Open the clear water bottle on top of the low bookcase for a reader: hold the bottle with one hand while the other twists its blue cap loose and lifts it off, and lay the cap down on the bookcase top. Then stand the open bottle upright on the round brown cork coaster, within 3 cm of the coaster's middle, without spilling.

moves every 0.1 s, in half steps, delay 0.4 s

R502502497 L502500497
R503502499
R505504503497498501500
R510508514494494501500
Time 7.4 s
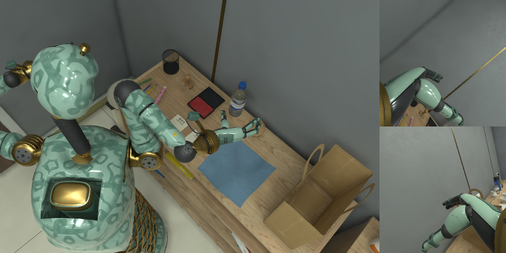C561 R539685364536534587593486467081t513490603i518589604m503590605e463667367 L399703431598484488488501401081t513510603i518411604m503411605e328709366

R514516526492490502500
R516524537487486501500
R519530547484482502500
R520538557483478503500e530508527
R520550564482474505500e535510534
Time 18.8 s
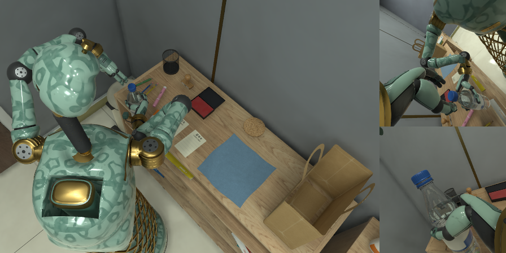C561 R445771436433525570572500569042t512513604i518567605m503568605e497731401 L437731429516598514417505555049t512491605i518430606m504429605e376688398

L498500496500500500500
hold
hold
L499508497495500504500t501495500i500503500m500502500
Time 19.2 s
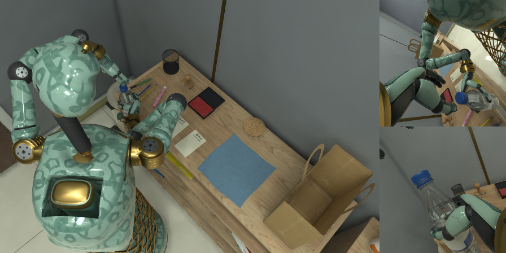C561 R437771435427526563566500575042t512513604i518567605m503568605e493731403 L438731429514597520419500558049t512491605i518430606m504429605e377687397

L502516501490500508500t501499500i500502500
L507524507486500510500t501494499i500504499m500503499
R499498497t506530492 L510532509482500512500t500501500i500500499m500501500
L509538508481500514500i500499500
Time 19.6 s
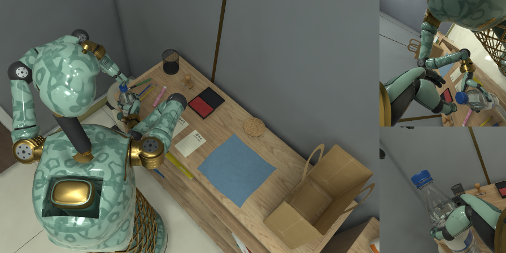C561 R437771435427526563566500576042t512513604i518567605m503568605e493731403 L438731429514597520419500558049t512491605i518430606m504429605e377687397

L505540503485500512500
L501536498491500506500
L498530496495500504500
L496522495
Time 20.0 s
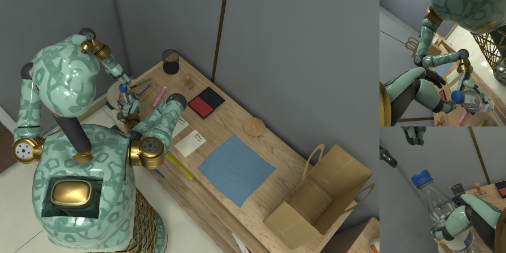C561 R437771435427526563566500576042t512513604i518567605m503568605e493731403 L439737431506599509419500559042t513487605i518433605m504432605e385693401

L496516492
hold
hold
hold
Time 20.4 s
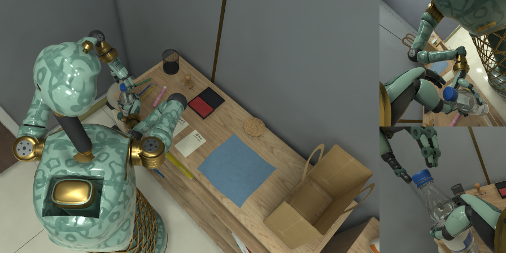C561 R437771435427526563566500576042t513513604i518567605m503568605e493731403 L441745433500600500419500559046t513490605i518431605m504431605e393701403

Rt503530492
hold
hold
Le497524508
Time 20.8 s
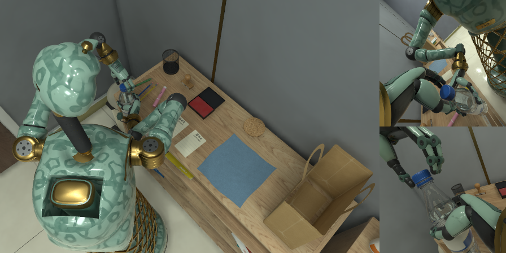C561 R437771435427526563565500576042t513513604i518567605m503568605e493731403 L441747433500600500419500559046t513490605i518431605m504431605e393701404

Le495532511
L494502494e498532511
Le502530508
Le503530507
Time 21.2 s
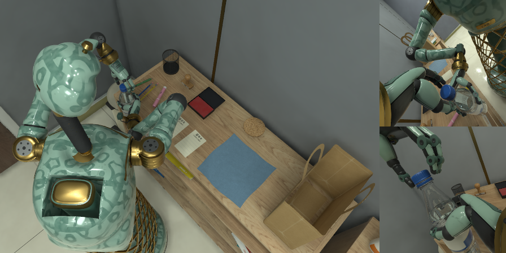C561 R437771435427526563566500576042t512513604i518567605m503568605e493731403 L441747433500600500419500559046t513490605i518431605m504431605e393701404

Le507526504
Le509526504
Le511528502
Li500501500m500501500e515528503
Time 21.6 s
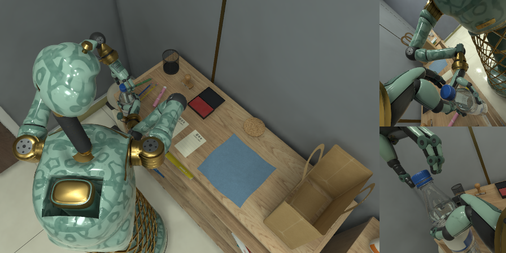C561 R437771435427526563566500576042t512513604i518567605m503568605e493731403 L441747433500600500419500559046t513490605i518431605m504431605e390707406

Lt500495500i500505500m500505500
L496500492500498500500
Li500505500m500505500
L496500492501498498500t500495500i500505500m500505500
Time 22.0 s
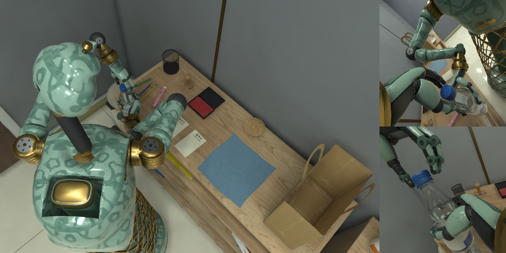C561 R437771435427526563566500576042t512513604i518567605m503568605e493731403 L441747433500600500419500559046t513490605i518431605m504431605e390712407

Lt500495500i500505500m500505500
L496500492500498500500t500495500i500505500m500505500
Lt500494500i500505500m500505500
L497500493500498500500t500499500i500501500m500505500
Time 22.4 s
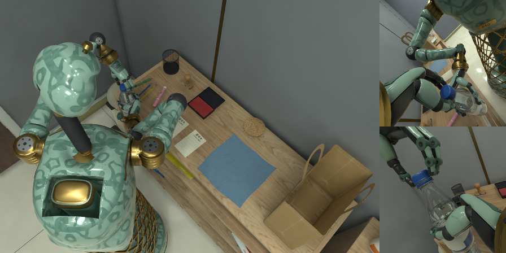C561 R437771435427526563566500576042t512513604i518567605m503568605e493731403 L441747433500600500419500558037t513486605i518436605m504436605e390714407

Lm500503500
L494500494500498500500t501486496i500509497m500503498
L494500494500494500500t502474491i499516495m500506497
L496500492501486498500t502475492
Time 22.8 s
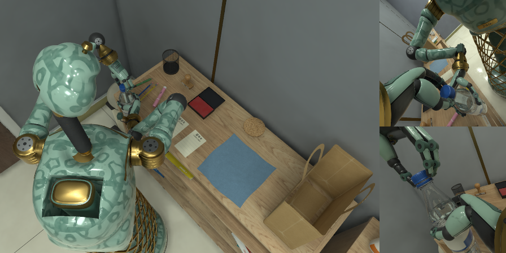C561 R437771435427526563565500576042t512513604i518567605m503568605e493731403 L441747432500600500418500557027t513481605i518441606m504442605e389715407

L496500492501478498500t503477493m500507498
L496500495500470500500
L496500495500462500500t506477492i499516495m500508497e466508501
L496500495500454500500t507474491i499518495m501509497
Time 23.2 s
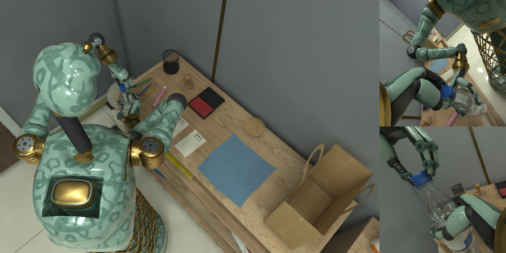C561 R437771435427526563566500576042t512513604i518567605m503568605e493731403 L441747433500600500416500555024t512479605i518442605m503443605e388715407

L496500495500442500500t510471489i499519494m501510496e456506497
L497500498500428500500t512469488i499520493m501511496
L497498498500414500500t514469487e460482492
L496498495500404500500t516469487i498518493
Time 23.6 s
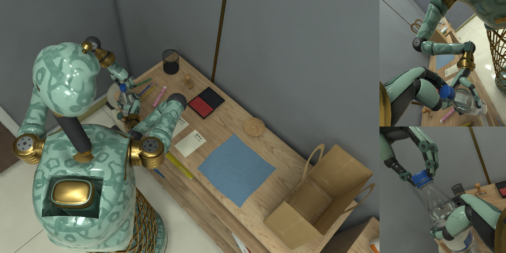C561 R437771435427526563565500576041t512513604i518567605m503568605e493731403 L440747432500600500406500535023t508479604i518442605m503443605e380716408

L496498495500400500500m499512495e490468493
L498500496500400500500
L501500496500400500500t507470488i498521493m500510496
L501500496500400500500e549470502
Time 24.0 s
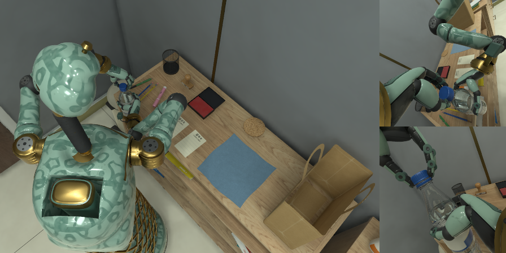C561 R437771435426526562565501576041t512513604i518567605m503568605e493731403 L440747432499600500402499483022t504478604i519444605m504443605e369714406

L501500496501400498500t501470488i499522492m501508497
L501498496498400499500e575484500
L499498497498402499500
L498500496500404500500
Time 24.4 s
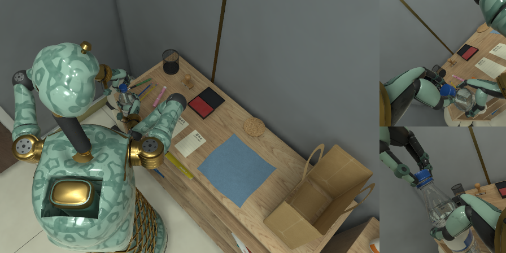C561 R437771435427526563565500576041t512513604i518566605m503568605e493731403 L440747432499600500440500420022t517478604i518441605m503445604e370706405

R498498496499500497500 L497500493500418500500
L497500493500440500500e556486482
L496500495500466500500
L498498496500486500500t501470488i498523492
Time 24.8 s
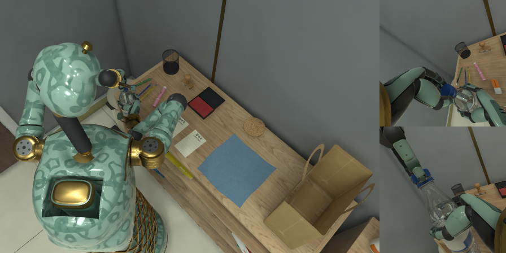C561 R437771435427525563566500576041t513513604i517566605m503568605e493731403 L440746432500600500502500400022t516478604i519441605m503445604e386701404

L497500498
hold
hold
hold
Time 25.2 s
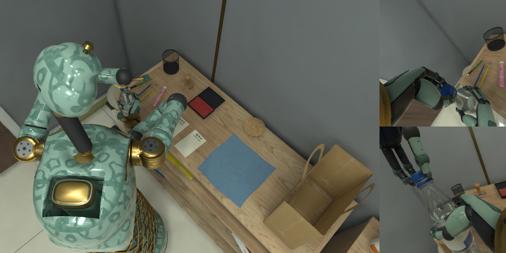C561 R437771435427526563565500576041t512513604i517566605m503568605e493731403 L440746432500600500555500417022t516478604i519441605m503445605e398698401

hold
L496500492
hold
Rm501487496
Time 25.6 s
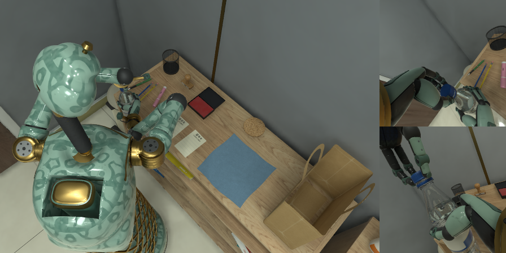C561 R437771435427526563566500576041t513513604i517566605m503568605e493731403 L440746432500600500557500418022t514478604i520442605m503445605e398698401

hold
hold
L498500496500502500500t502479493i497517495m501506498e502494497
L498498496t500494499i499505499m500502500e502490494
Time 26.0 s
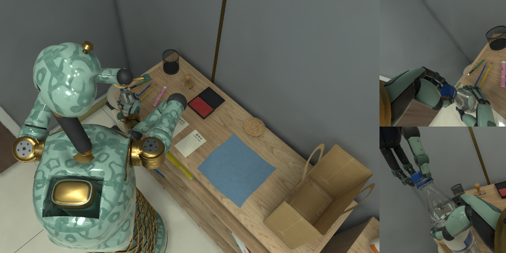C561 R437771435427526563566500575041t512513604i518566605m503568605e493731403 L440746431500600500557500418022t514478604i521442605m503445605e398698401

L498498496500502500500t500501500i500499500m500499500e501494496
L498498496501506498500t500502500i501498500m500498500e498496499
L497498498501524498500t500502500i501497500m500497500
L497498498500546500500t500504500i501496500m500496500
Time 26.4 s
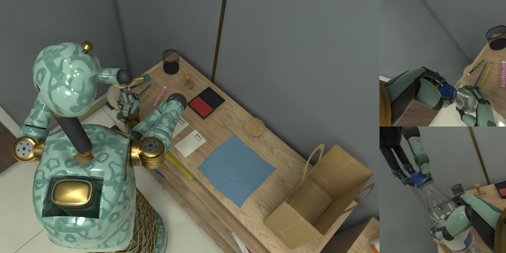C561 R437771435427526563566500575041t512513604i518566605m504568605e493731403 L440746431500600500556500417022t514478604i521442605m503445605e398697401

L495500497500570500500t499509500i499491500m500491500
L495500497500592500500t499507500i498494500e423506513
L497500498498602499500i497498500
L498500499498604499500t499501500
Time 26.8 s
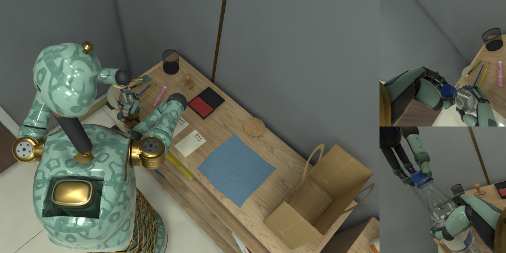C561 R437771435427526563566500575041t512513604i518566605m504568605e493731403 L440746431500600500552500415027t514481605i521439606m503443605e396695400

L498500499500604500500e430536508
L499500497500604500500
L499500497500602500500e462554510
L499498497501600498500
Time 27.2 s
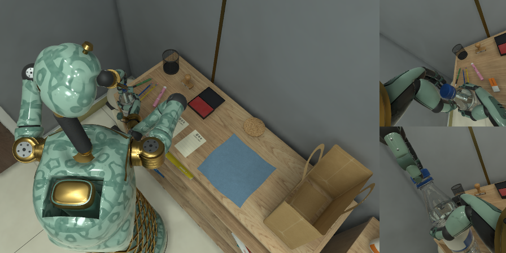C561 R437771435427526563565500576041t512513604i518566605m504567605e493731403 L440746431500600500485500401043t513488605i519432606m503434605e380695402

L498500499501602498500
L499500497502604501500
L501500496502606501500e571536519
L503500495501602498500
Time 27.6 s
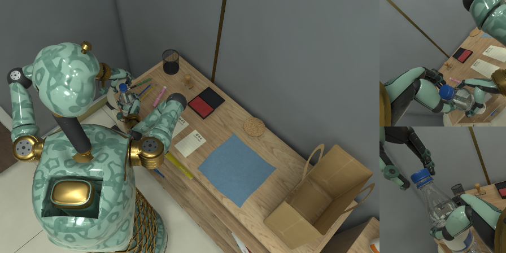C561 R437771435427526563565500576041t512513604i518566605m504567605e493731403 L440746431499600499425499434042t513488605i518433606m503434605e367703403

L502500494501582498500
L499500494502558501500
R498498496 L497500493502530501500
L496500492503510499500
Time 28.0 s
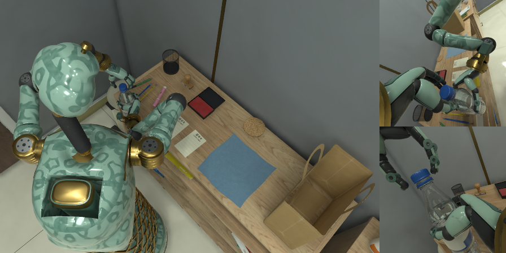C561 R437771435427526563566500575041t512513604i518566605m504567605e493731403 L440746432499600500401499516042t513488605i518433606m503434605e374712407

hold
hold
hold
hold
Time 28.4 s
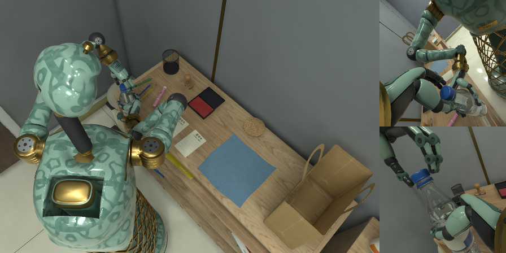C561 R437771435427526563566500575041t512513604i518566605m504567605e493731403 L441746432500600499419500558042t513488605i518433606m503434605e389713407

hold
L497500491
hold
hold
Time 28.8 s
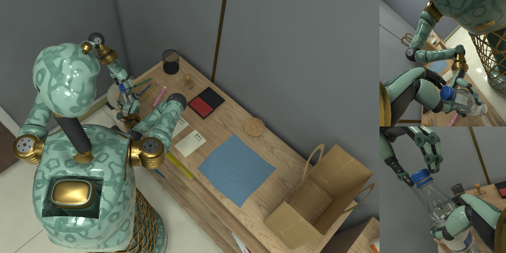C561 R437771435427526563566500576041t512513604i518566605m504567605e493731403 L440746432500600500419500559042t513488605i518433606m503434605e389713407

hold
hold
L498500496t500494500i500505500m500505500
L498500499500498500500
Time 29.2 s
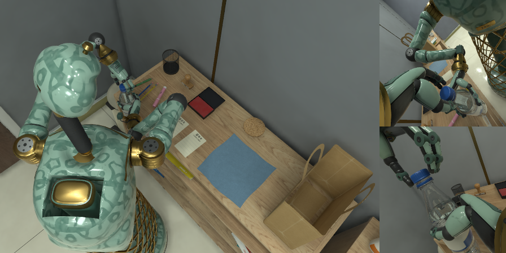C561 R437771435427526563566500576041t512513604i518566605m504567605e493731403 L440746432500600500419500559042t513488605i518433606m503434605e388713407

L497500498i500506500m500505500
L496500495500498500500t500495500i500506500m500505500
L494500494500498500500t500495500i500507500m500505500
L496500492500498500500t500495500i500507500m500505500
